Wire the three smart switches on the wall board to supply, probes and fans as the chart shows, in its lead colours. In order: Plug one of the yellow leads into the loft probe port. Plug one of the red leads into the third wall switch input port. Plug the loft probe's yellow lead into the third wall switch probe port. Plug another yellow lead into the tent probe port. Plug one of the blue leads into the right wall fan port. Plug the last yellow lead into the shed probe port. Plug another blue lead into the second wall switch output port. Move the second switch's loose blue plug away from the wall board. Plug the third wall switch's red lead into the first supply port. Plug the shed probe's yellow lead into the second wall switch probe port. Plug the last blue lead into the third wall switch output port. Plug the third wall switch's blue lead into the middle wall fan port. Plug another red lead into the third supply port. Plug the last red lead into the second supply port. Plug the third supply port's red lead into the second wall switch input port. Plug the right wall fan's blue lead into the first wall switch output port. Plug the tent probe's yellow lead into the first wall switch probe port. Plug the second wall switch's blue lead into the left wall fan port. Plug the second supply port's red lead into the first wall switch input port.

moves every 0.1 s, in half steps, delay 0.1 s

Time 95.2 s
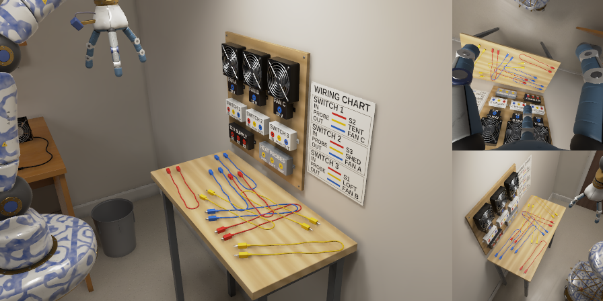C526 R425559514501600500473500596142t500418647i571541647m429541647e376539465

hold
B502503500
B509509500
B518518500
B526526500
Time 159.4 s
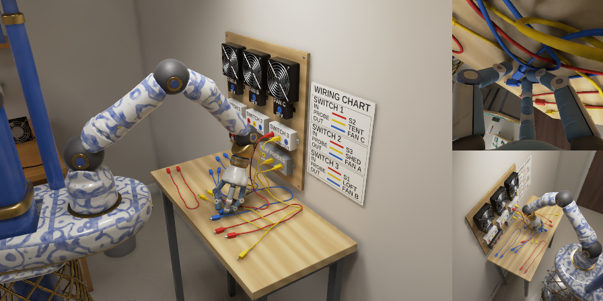C526 R493685525472590466580502440017t500466647i506503646m492503647e460571519

Ri505503503
Rt500502500i499499500m504499499
R502502502t500505500i497498500m506498499
R505504505t500505500
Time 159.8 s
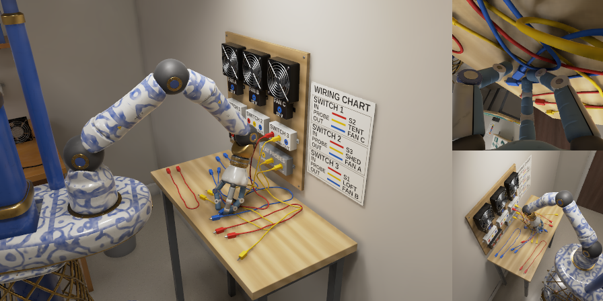C526 R493685525472590467580502440016t500467647i505503646m492503647e460572519

Rt500505500i497498501m507497499
Rt500505500i497498501m508497498
Rt500505500i497498501
Rt500505500
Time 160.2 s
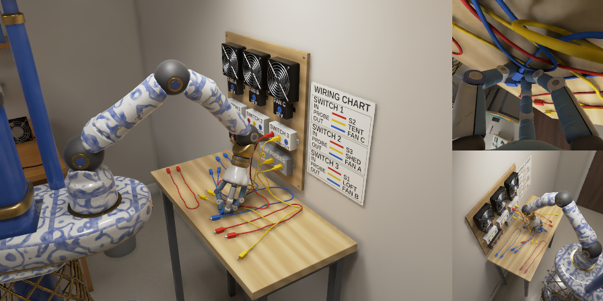C526 R494685525472590467580502440010t500473647i503501647m491502650e460572519

R498498500t500506498i492496495m515495492
R498490500t500519491i476486481m532485477
R498476500t500530483i464480463m543479459
R500464498t500525487i468483470m538482467e487482488
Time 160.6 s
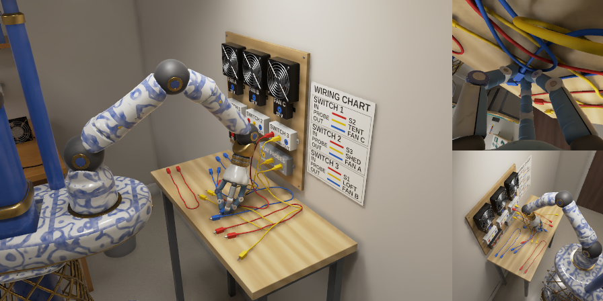C526 R494683525472590467580502440006t500477646i502500647m493501649e459570519

R500474498i469483471m537482468
R500490498t500523488
R500498502
hold
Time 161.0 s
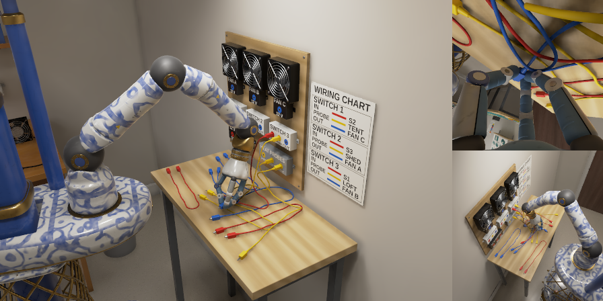C526 R494679525472590466580502440005t500478646i502500647m493500649e458569518

hold
R494500481500490500500
R490498461500480500500
R487498448498472500500
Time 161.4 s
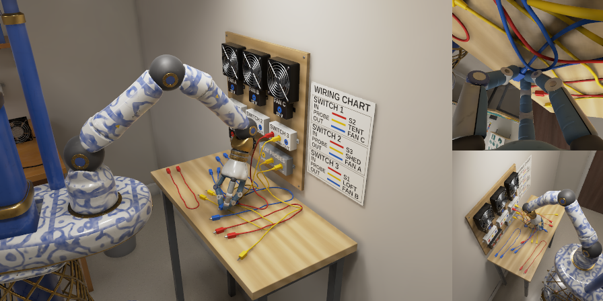C526 R493679521475590464584502446005t500478645i502500647m493500649e456567517

R487498441496466501500
R493498440498462500500
R500496443500462500500
R507496449498462500500
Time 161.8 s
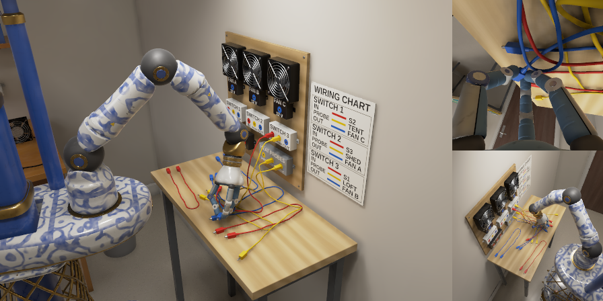C526 R492679508485589458596502471005t500478645i502500647m493500649e452562513

R516494453498462500500
R523494454500462500500
R527492455500462500500
R530492459500462500500
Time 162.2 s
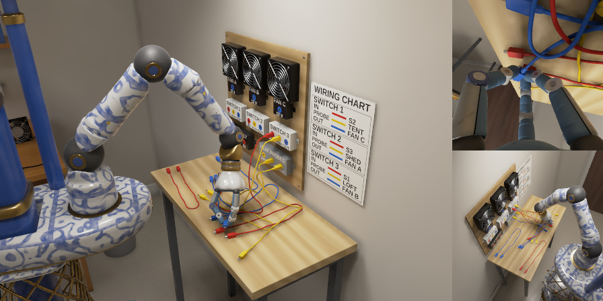C526 R497677498498589455600502500005t500478645i502500647m493500649e449559509

R531490463500462498500
R529488471500462498500e487490478
R524488478500464500500
R522486489500464500500
